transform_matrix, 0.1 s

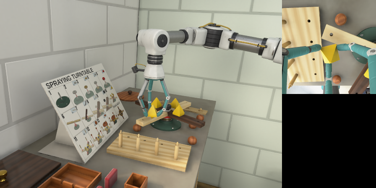R 592 25 916, 0 0 -100, -49 -87 0, 41, tips 0 -27 199, 23 13 199, -24 13 199. Base. Camera 324 855 1270, 34 -89 -30, -93 -37 5
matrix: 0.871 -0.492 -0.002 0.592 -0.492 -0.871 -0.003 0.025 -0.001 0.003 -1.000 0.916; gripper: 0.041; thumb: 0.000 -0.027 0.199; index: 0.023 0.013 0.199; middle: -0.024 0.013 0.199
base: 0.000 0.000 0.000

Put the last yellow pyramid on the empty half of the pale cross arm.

matrix: 0.738 -0.675 -0.004 0.592 -0.675 -0.738 -0.001 0.014 -0.002 0.003 -1.000 0.917; gripper: 0.027; thumb: 0.000 -0.020 0.197; index: 0.015 0.008 0.197; middle: -0.015 0.007 0.196
